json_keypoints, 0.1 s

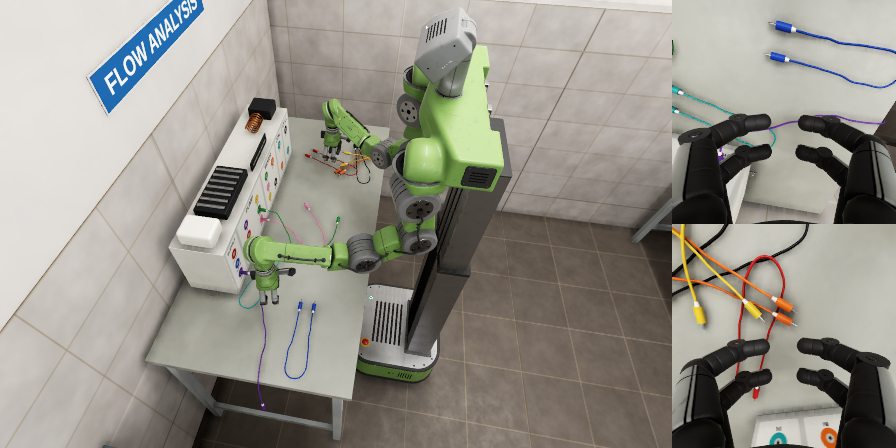R 413 -444 93, 0 1 -100, 11 99 1, 26, tips 19 -21 130, 18 21 131, -18 21 131, -18 -21 130. L 481 315 139, 0 0 -100, -24 97 0, 26, tips 18 21 130, 18 -21 131, -18 -21 131, -18 21 130. Base. Camera 163 896 1284, 11 -62 -78, -98 -17 0
{"right": {"points": [412.1, -444.9, 212.8, 410.1, -466.5, 92.6, 415.1, -420.5, 93.1], "thumb": [18.6, -21.3, 130.4], "index": [18.4, 21.0, 130.8], "middle": [-18.4, 21.2, 130.6], "ring": [-18.4, -21.2, 130.2]}, "left": {"points": [481.2, 315.2, 258.8, 475.7, 337.1, 138.7, 486.8, 292.7, 138.8], "thumb": [18.3, 21.0, 130.4], "index": [18.4, -20.8, 130.7], "middle": [-18.4, -20.8, 130.5], "ring": [-18.4, 20.9, 130.5]}, "base": [0.0, 0.0, 0.000]}

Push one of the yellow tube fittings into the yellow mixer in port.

{"right": {"points": [395.0, -503.4, 202.1, 391.7, -526.1, 82.0, 397.5, -480.2, 82.1], "thumb": [18.6, -21.2, 130.4], "index": [18.4, 21.5, 130.3], "middle": [-18.4, 21.3, 130.5], "ring": [-18.4, -21.3, 130.2]}, "left": {"points": [482.1, 314.8, 258.5, 476.4, 336.7, 138.5, 487.4, 292.4, 138.6], "thumb": [18.3, 20.6, 129.7], "index": [18.4, -20.6, 130.8], "middle": [-18.4, -21.0, 130.7], "ring": [-18.4, 20.9, 130.7]}, "base": [-0.1, 0.0, 0.000]}
